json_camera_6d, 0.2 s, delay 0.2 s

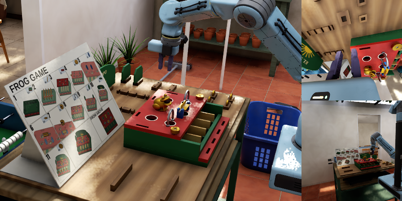R 63 -120 1605, -8 90 44, 93 23 -30, 23. Camera 730, 5 -91 -42
{"arm": {"position": [0.063, -0.120, 1.605], "rotation": [0.369, -0.383, 0.847, 0.926, 0.228, -0.300], "gripper": 0.023}}

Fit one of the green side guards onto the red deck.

{"arm": {"position": [0.018, -0.144, 1.698], "rotation": [0.368, -0.380, 0.848, 0.924, 0.255, -0.286], "gripper": 0.023}}
